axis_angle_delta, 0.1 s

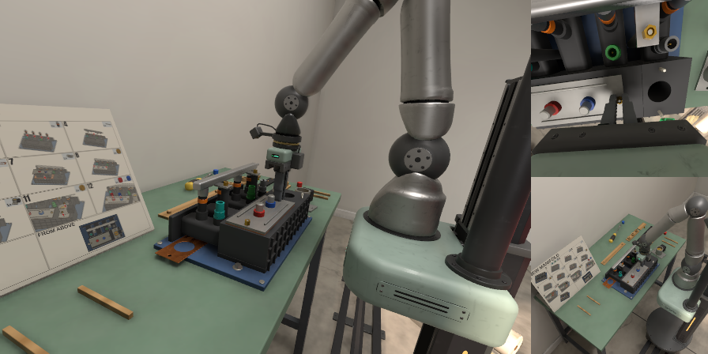R 325 63 104, 0 0 -100, -5 -100 0, 9. Base. Camera 135 655 311, 35 -90 -26, -91 -39 12

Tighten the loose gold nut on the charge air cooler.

position: 0.1 0.1 0.0; rotation: 0.00 0.00 -1.00 28.0; gripper: 0.0
